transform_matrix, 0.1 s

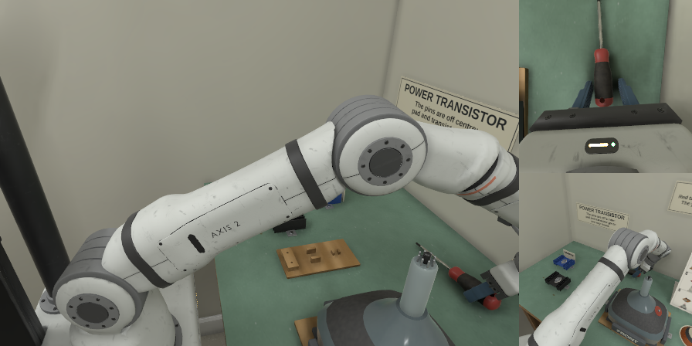R 717 -54 778, -5 45 -89, 99 11 0, 48. Camera 189 -386 1285, 21 86 -47, 97 -24 -1
matrix: -0.099 0.994 -0.048 0.717 0.888 0.110 0.447 -0.054 0.450 0.002 -0.893 0.778; gripper: 0.048

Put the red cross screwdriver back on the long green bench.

matrix: -0.099 0.994 -0.047 0.717 0.888 0.110 0.447 -0.054 0.449 0.002 -0.894 0.787
